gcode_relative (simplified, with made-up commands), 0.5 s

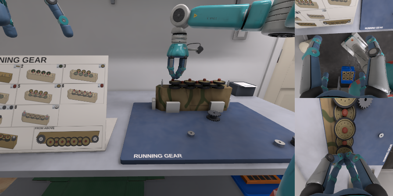R 444 -505 980, 1 2 -100, -5 100 2, 1, tips 0 -7 123, 7 0 124, 0 7 124, -7 0 123. L 415 -51 1112, 0 0 -100, 0 -100 0, 126, tips 0 73 123, 73 0 123, 0 -73 123, -73 0 123. Base. Head -43 21. Camera 144 -63 1077, 68 -64 -36, -68 -73 0

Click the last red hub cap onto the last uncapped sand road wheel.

T1 G91 G1 X-1.4 Y0.2 Z0.3 A0.0 B0.7 C0.0 S0.0
